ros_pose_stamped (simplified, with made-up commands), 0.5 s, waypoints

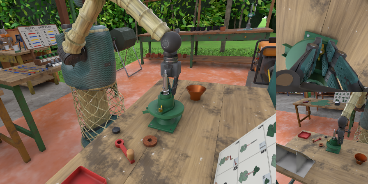R 846 -127 127, 0 0 -100, 97 23 0, 13. Base. Camera 1207 -730 453, -63 66 -41, 74 66 -8
pose: {position: {x: 0.8458, y: -0.1273, z: 0.1273}, orientation: {x: -0.621, y: -0.783, z: -0.002, w: 0.001}}
gripper: {position: 0.0130}
base: {forward: 0.0000, left: 0.0000, turn_left: 0.000}

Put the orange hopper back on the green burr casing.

pose: {position: {x: 0.8525, y: -0.0640, z: 0.1503}, orientation: {x: -0.429, y: -0.897, z: -0.099, w: -0.043}}
gripper: {position: 0.0360}
